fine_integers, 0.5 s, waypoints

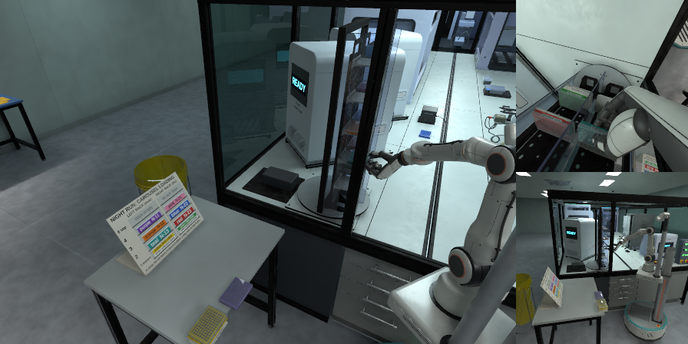R 699 -110 354, 98 21 -5, -5 -3 -100, 10, tips 22 49 176, 33 80 178, 8 81 177, -14 61 79, -31 60 72. Base. Camera -278 898 1094, 78 -34 -53, -40 -92 -1
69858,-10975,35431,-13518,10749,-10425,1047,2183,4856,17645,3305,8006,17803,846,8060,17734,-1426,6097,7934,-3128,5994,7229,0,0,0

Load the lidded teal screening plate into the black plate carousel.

69835,-10859,35554,-13512,10743,-10427,1736,2147,4431,17670,3312,8289,17783,868,8345,17775,-1446,6136,7888,-3072,5988,7234,-5,-1,-4
